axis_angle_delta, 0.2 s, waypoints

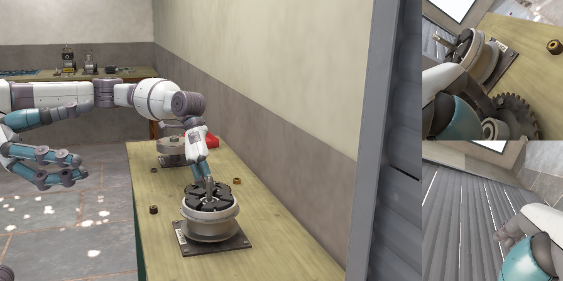R 617 -520 358, 99 -3 11, 1 -91 -41, 119, tips 21 -14 152, 30 130 154, 6 130 155. L 859 -27 51, 29 -1 -96, 2 100 -1, 35, tips 21 -29 153, 30 -85 155, 5 -85 154. Base. Camera 765 -1168 541, 9 95 -30, 100 -10 -1

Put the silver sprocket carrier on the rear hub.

right position: 0.0 0.0 0.0; index: 0.0 0.0 0.0; middle: 0.0 0.0 0.0
left position: 0.1 0.0 2.2; rotation: 0.92 -0.39 -0.11 0.5; gripper: 2.1; thumb: 0.3 -3.5 -1.1; index: -0.1 2.4 -0.7; middle: 0.1 1.3 -0.5
base: 0.0 0.0 0.0
